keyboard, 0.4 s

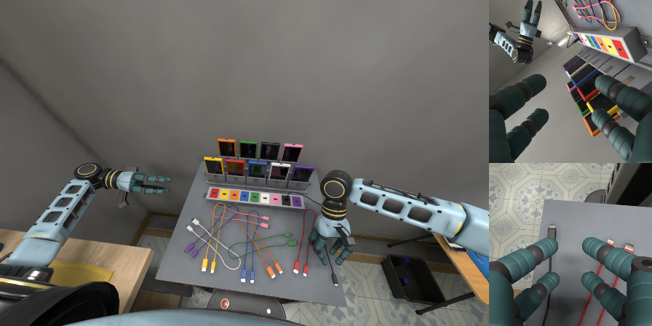R 246 536 117, 4 83 -56, -100 5 0, 20, tips 19 -18 131, 19 18 131, -19 18 131, -19 -19 131. L -275 465 314, 98 21 -2, -16 78 61, 42, tips 19 29 131, 19 -29 131, -19 -29 131, -19 29 131. Base. Camera 621, 0 75 67, 100 0 0

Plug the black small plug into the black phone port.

R> d21 f37 s31 k17 j2
